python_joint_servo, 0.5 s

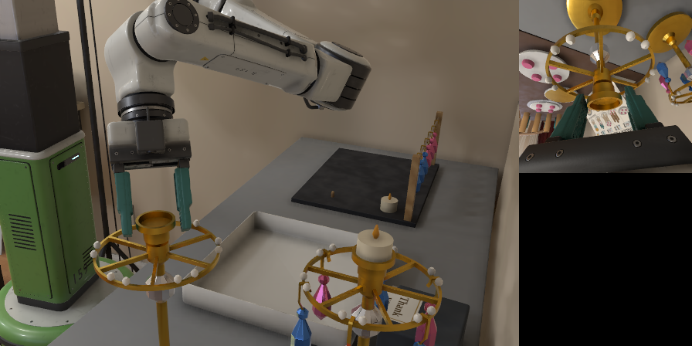R joints 22 73 76 111 -45 -94 -62, 495 -520 1067, 29 -50 -81, 87 50 -1, 57. Torso joints 484. Base. Camera 758 -1019 1367, -24 89 -39, 96 27 1
arm.servo_j([0.379, 1.266, 1.321, 1.944, -0.793, -1.637, -1.087])
arm.gripper.move(0.057)
torso.move(0.484)
base.move(0.000, 0.000, 0.000)

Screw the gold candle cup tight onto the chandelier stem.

arm.servo_j([0.439, 1.259, 1.260, 1.827, -0.889, -1.735, -1.151])
